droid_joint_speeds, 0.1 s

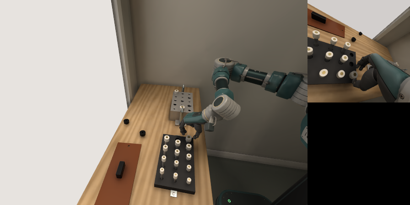R joints 90 38 -93 122 -127 100 -72, 496 -83 924, 0 -1 -100, 89 -45 0, 36, tips 15 21 125, 24 72 125, 6 72 126, -10 40 66, -21 40 59. Torso joints 637. Base. Camera 583 391 1439, 13 -80 -59, -99 -15 -1

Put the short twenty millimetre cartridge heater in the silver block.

[-0.11, -0.01, -0.09, -0.05, -0.15, -0.09, 0.03, 0.72, 0.001, 0.015, 0.000, 0.003, -0.025, 0.000, 0.000, -0.027, 0.000, 0.000, 0.000, 0.000, 0.000, 0.000, 0.000, 0.000, 0.000, 0.000, 0.00]
